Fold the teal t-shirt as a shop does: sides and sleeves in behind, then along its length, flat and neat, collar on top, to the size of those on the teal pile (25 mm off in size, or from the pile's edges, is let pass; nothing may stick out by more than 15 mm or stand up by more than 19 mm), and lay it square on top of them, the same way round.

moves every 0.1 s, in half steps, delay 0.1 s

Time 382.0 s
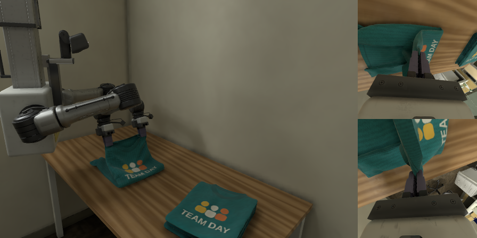C517 R409634551523594476565466432004e447556506 L449634588524594476565466432004e380580656

R472534529494500496500e475518559 L472532529494500496500
R471534529496500496500 L472534531494500496500
R471534529496500496500 L472534531494500496500
R472534529496500496500 L471536529494502496500
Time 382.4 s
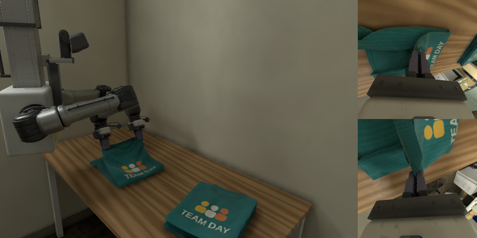C517 R403641557526592472563462433004e441560517 L443641595527592472564461433004e371584661

R472534529496500496500 L472534529496500496500
R472534529496500496500e474544545 L472534529496500496500
R472534529496500496500e482560533 L472532529494500496500
R472532529496500496500e485568527 L472532529494500496500
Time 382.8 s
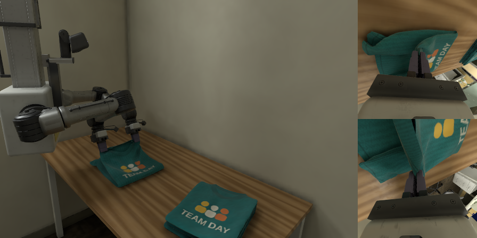C517 R397648563529591469562458434004e436569526 L437648601530590469562457434004e362588665

R475530527496500496500e483564527 L475532527496500496500
R477526523496500496500e477548527 L477528523496500496500
R481524519496500496500e477530525 L481526521496500498500
R483520517 L483520517496500498500
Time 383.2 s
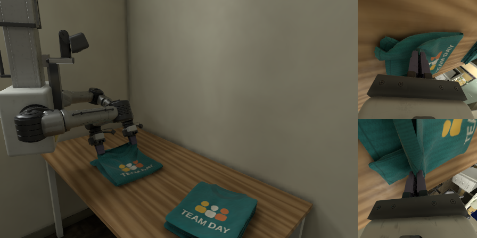C517 R393654568532589466561454435004e432580532 L432654606532589466561454436004e354590667

R487516513498500498500 L487514513
R489514511e487526511 L489514511
R494508508498500498500e496528502 L494508508
R496504504e498524500 L498504504498502500500
